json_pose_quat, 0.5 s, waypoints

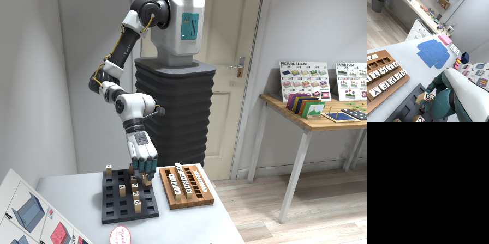R 433 -391 86, 5 0 -100, 100 -7 5, 5, tips 15 32 124, 16 60 125, 7 45 63, -10 42 56, -22 42 51. Base. Camera 1031 -716 578, -73 55 -41, 57 82 7
{"arm": {"position": [0.433, -0.391, 0.086], "rotation": [0.015, 0.731, 0.682, 0.019], "gripper": 0.005, "thumb": [0.015, 0.032, 0.124], "index": [0.016, 0.060, 0.125], "middle": [0.007, 0.045, 0.063], "ring": [-0.010, 0.042, 0.056], "little": [-0.022, 0.042, 0.051]}, "base": [0.000, 0.000, 0.000]}

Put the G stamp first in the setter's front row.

{"arm": {"position": [0.471, -0.331, 0.085], "rotation": [0.020, 0.934, 0.357, 0.007], "gripper": 0.000, "thumb": [0.016, 0.041, 0.122], "index": [0.017, 0.051, 0.122], "ring": [-0.011, 0.042, 0.056]}}
